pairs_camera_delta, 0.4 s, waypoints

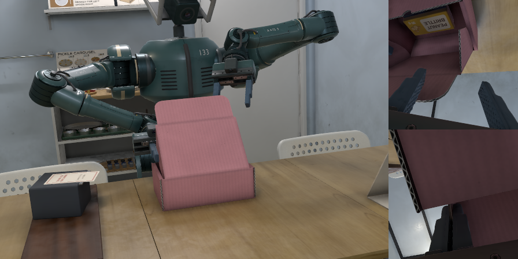R -87 66 1097, 21 33 -92, 98 -12 18, 2. L 98 -69 1155, -10 87 -49, 95 -6 -30, 72. Base. Camera 398, -6 -98 -21

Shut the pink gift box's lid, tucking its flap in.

R: position x=-1 y=+3 z=+0 rotation rx=+0.7 ry=+0.3 rz=+0.4 grip=-2 | L: position x=-8 y=-29 z=-25 rotation rx=+5.6 ry=+15.5 rz=-0.7 | base forward=+0 left=+0 turn_left=+0.0
